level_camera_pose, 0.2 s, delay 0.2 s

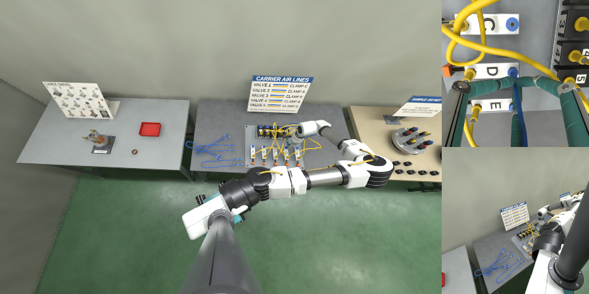R 498 1032 414, 9 99 6, 54 -10 84, 2, tips 0 -8 201, 6 4 200, -4 6 200. Base. Head -28 69. Camera 1139, 0 93 36, 100 0 0
R624758353509599506554490584002t500500500i500500500m500500500 B500500500 E500500

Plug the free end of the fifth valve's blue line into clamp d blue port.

R624760353509599506554490584001t500513495i487492495m510491495
